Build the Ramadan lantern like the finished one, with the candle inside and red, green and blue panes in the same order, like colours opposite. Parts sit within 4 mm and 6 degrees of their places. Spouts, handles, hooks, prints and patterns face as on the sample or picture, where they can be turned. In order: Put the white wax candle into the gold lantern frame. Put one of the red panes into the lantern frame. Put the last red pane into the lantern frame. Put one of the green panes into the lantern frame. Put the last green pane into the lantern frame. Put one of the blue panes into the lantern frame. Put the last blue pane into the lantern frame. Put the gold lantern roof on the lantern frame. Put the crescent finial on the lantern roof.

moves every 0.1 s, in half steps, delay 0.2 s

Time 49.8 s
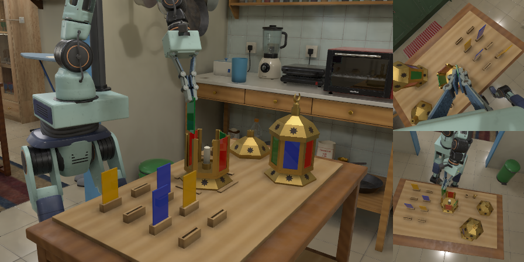C515 R497550517519589459408502461003e419442582

R500520500e520506514
R501524502
R500532500
R500548500
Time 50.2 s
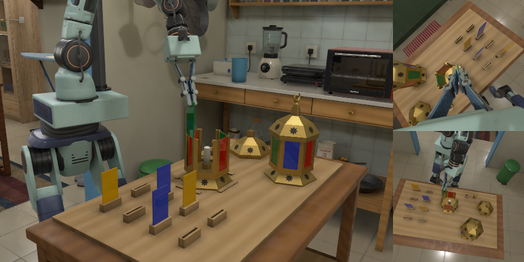C515 R497555518519589459408502461003e423443585

R500560500501500502500
R500566500
R499566503
R499562503
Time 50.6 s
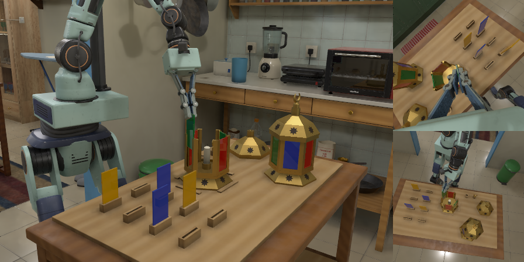C515 R497566517518589459408501462003e433447587

R499554503502500499500
R501536502
R499520503
R498508501
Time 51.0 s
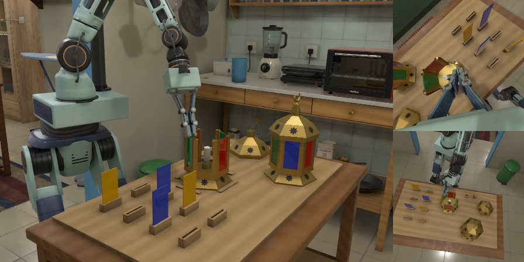C515 R497579518518589459408501462003e442452587

hold
R500502500
hold
R501502502500500500522
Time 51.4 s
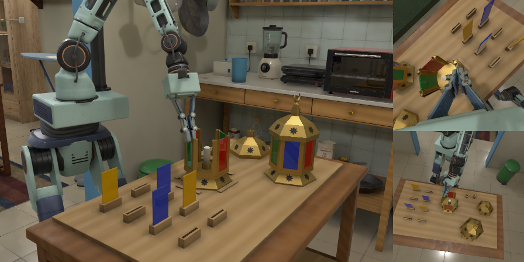C515 R497580518519589459408502462003e443452587

hold
hold
hold
hold
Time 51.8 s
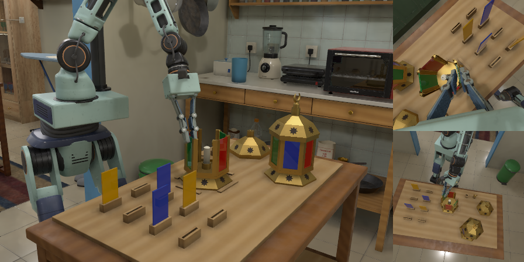C515 R497580518519589459408502462017e443452587

hold
hold
hold
R500488500
R499476498
